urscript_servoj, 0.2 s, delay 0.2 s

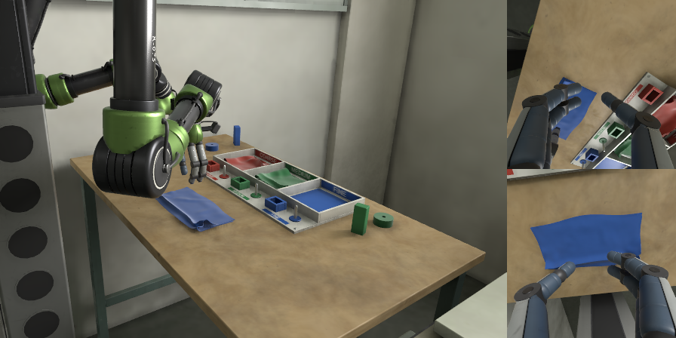R joints -42 -16 122 28 -79 134, 287 27 103, 0 -3 -100, -2 -100 2, 46, tips 0 -32 145, 12 31 146, -12 31 147. L joints -18 -33 139 -27 -76 -137, 301 200 136, 0 0 -100, 91 42 0, 28, tips 0 23 146, 12 -22 146, -12 -22 147. Torso joints 696. Base. Camera -203 -893 513, 56 75 -35, 81 -59 4
servoj([-0.7280, -0.2723, 2.1319, 0.4830, -1.3849, 2.3380]) # right
rq_move(162) # right
set_thumb([0.000, -0.032, 0.145]) # right
set_index([0.012, 0.031, 0.146]) # right
set_middle([-0.012, 0.031, 0.147]) # right
servoj([-0.3153, -0.5818, 2.4252, -0.4707, -1.3234, -2.3957]) # left
rq_move(198) # left
set_thumb([0.000, 0.023, 0.146]) # left
set_index([0.012, -0.022, 0.146]) # left
set_middle([-0.012, -0.022, 0.147]) # left
set_torso([0.696])
set_base([0.000, 0.000, 0.0000])

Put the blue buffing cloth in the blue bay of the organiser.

servoj([-0.7078, -0.2648, 1.9518, 0.5333, -1.2637, 2.2130]) # right
rq_move(161) # right
set_index([0.012, 0.031, 0.147]) # right
set_index([0.012, -0.023, 0.146]) # left
set_middle([-0.012, -0.023, 0.147]) # left
set_base([0.000, 0.000, -0.0001])
